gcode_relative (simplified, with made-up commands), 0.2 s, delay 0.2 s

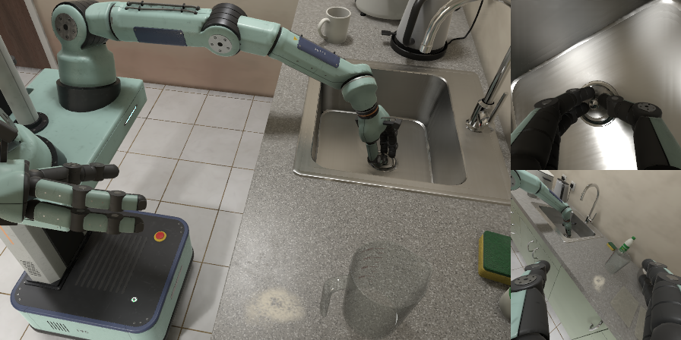R 437 -374 1184, 80 46 -38, 59 -69 41, 152, tips 0 -92 177, 15 90 178, -15 90 178. L 923 218 771, 45 5 -89, -32 -92 -22, 9, tips 0 15 174, 15 -11 175, -15 -23 178. Camera 704 -726 1645, -12 68 -73, 98 18 1

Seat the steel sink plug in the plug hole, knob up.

T2 G91 G1 X-6.4 Y-0.5 Z27.4 A0.0 B0.0 C0.0 S41.2
T2 M100 (thumb) 0.0 13.7 1.9
T2 M100 (index) 0.0 -12.4 1.6
T2 M100 (middle) 0.0 -7.5 1.0
